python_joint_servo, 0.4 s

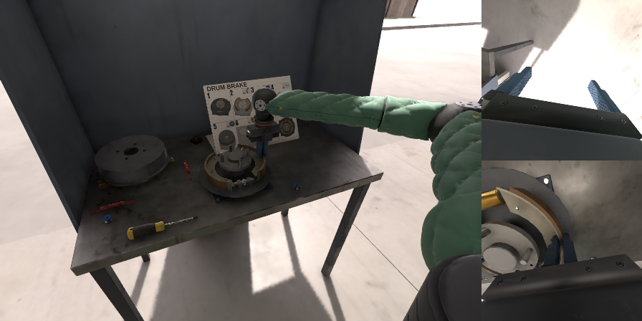R joints 83 68 -88 104 -94 87 43, 739 -464 905, -1 0 -100, -11 -99 0, 8. L joints 124 89 -108 123 99 -103 35, 541 536 1097, 0 0 -100, 0 100 0, 110. Torso joints 629. Base. Head -29 36. Camera 137 -42 1404, 71 -39 -59, -48 -88 0
right.servo_j([1.445, 1.181, -1.528, 1.811, -1.635, 1.511, 0.745])
right.gripper.move(0.008)
left.servo_j([2.163, 1.555, -1.890, 2.147, 1.727, -1.791, 0.607])
left.gripper.move(0.110)
torso.move(0.629)
base.move(0.000, 0.000, 0.000)
head.move(-0.501, 0.624)

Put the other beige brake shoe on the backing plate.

right.servo_j([1.432, 1.181, -1.530, 1.810, -1.642, 1.497, 0.744])
right.gripper.move(0.000)
head.move(-0.499, 0.625)
